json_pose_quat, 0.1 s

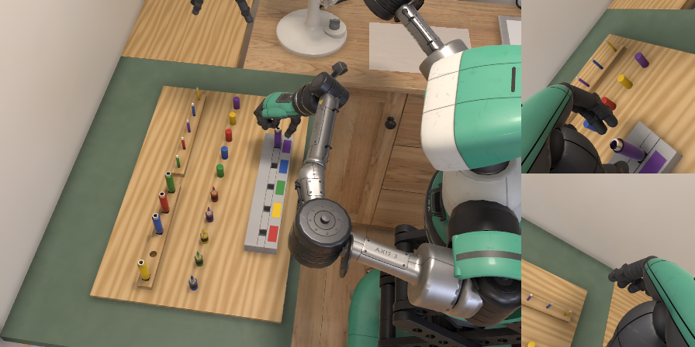R 624 -293 340, 0 1 -100, 99 -13 0, 96, tips 15 -12 123, 21 106 124, 4 106 125, -13 107 122, -28 104 102. L 488 -199 101, 9 1 -100, -93 36 -8, 39, tips 15 -19 125, 24 -73 126, 6 -73 126, -10 -41 60, -21 -40 55. Base. Camera 387 698 1121, 9 -59 -80, -99 -15 0
{"right": {"position": [0.624, -0.293, 0.340], "rotation": [0.004, -0.752, -0.660, -0.003], "gripper": 0.096, "thumb": [0.015, -0.012, 0.123], "index": [0.021, 0.106, 0.124], "middle": [0.004, 0.106, 0.125], "ring": [-0.013, 0.107, 0.122], "little": [-0.028, 0.104, 0.102]}, "left": {"position": [0.488, -0.199, 0.101], "rotation": [0.039, -0.564, 0.825, -0.021], "gripper": 0.039, "thumb": [0.015, -0.019, 0.125], "index": [0.024, -0.073, 0.126], "middle": [0.006, -0.073, 0.126], "ring": [-0.010, -0.041, 0.060], "little": [-0.021, -0.040, 0.055]}, "base": [0.000, 0.000, 0.000]}

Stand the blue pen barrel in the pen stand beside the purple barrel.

{"left": {"position": [0.501, -0.183, 0.115], "rotation": [0.039, -0.575, 0.817, -0.021], "gripper": 0.042, "thumb": [0.015, -0.017, 0.125], "index": [0.024, -0.075, 0.126], "middle": [0.006, -0.075, 0.126], "ring": [-0.010, -0.041, 0.065], "little": [-0.021, -0.039, 0.060]}}
